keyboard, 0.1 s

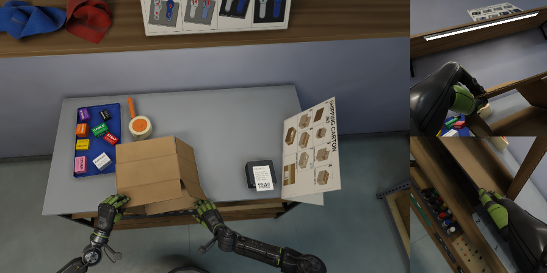R 23 1256 184, -2 100 6, -51 -6 86, 32, tips 55 104 74, 26 144 96, 4 156 99, -17 144 98, -40 122 87. L -298 1043 239, 45 46 77, 4 85 -53, 0, tips 16 -32 124, 22 -45 124, 6 -47 122, -12 -47 121, -27 -49 109. Base. Camera 1237, 1 90 44, 100 -1 0

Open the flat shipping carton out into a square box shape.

R> x15 index 1 -1 0 middle 0 1 -1 L> d19 r5 w3
